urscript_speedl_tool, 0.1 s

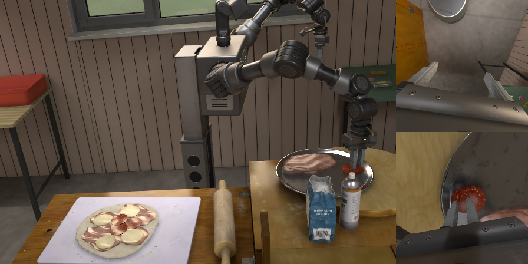R 489 823 1368, -4 100 -2, -93 -5 -36, 19. L 549 670 2164, 0 100 0, 20 0 98, 110. Base. Camera 978, -4 43 90, 100 9 0

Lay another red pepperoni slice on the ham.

speedl(in_tool([0.000, 0.014, 0.021, 0.00, 0.00, 0.00]), a=5) # right
rq_move(212) # right
speedl(in_tool([0.000, 0.000, 0.000, 0.00, 0.00, 0.00]), a=5) # left
rq_move(0) # left
set_base([0.000, 0.000, 0.00])
